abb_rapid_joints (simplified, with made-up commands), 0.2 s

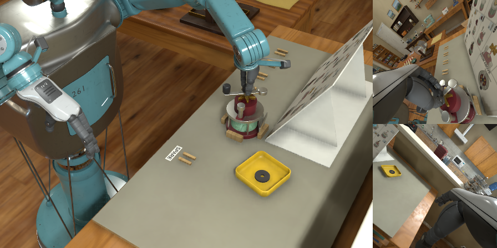R joints 141 69 -81 118 -85 99 -130, 433 -305 316, 0 0 -100, 100 0 0, 96, tips 15 -12 123, 21 106 124, 4 106 125. L joints 128 4 -130 52 120 -115 157, 568 195 163, 1 0 -100, 57 -82 0, 20, tips 15 -28 125, 24 -63 126, 7 -64 126. Torso joints 220. Base. Camera 993 -702 944, -42 60 -68, 83 55 -3
T_ROB_R: MoveAbsJ [140.7,68.9,-81.5,118.3,-84.6,98.7,-130.2], v10, fine, tool0;
T_ROB_R: g_MoveTo 96.0;
T_ROB_R: Set_thumb [15.0,-12.0,123.1];
T_ROB_R: Set_index [21.2,105.6,124.3];
T_ROB_R: Set_middle [4.0,106.3,125.3];
T_ROB_L: MoveAbsJ [128.0,4.3,-129.5,52.1,119.7,-115.0,157.2], v10, fine, tool0;
T_ROB_L: g_MoveTo 20.2;
T_ROB_L: Set_thumb [15.4,-28.3,124.8];
T_ROB_L: Set_index [23.8,-62.7,125.7];
T_ROB_L: Set_middle [6.6,-64.2,125.8];
Set_torso [219.9];
Set_base [0.0,0.0,0.0];

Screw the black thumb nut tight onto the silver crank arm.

T_ROB_L: MoveAbsJ [128.9,5.1,-129.1,55.1,118.1,-113.6,155.1], v60, fine, tool0;
T_ROB_L: g_MoveTo 18.4;
T_ROB_L: Set_thumb [15.5,-27.4,124.7];
T_ROB_L: Set_index [23.8,-56.7,125.7];
T_ROB_L: Set_middle [6.6,-63.9,125.7];
Set_base [-0.1,0.2,0.0];
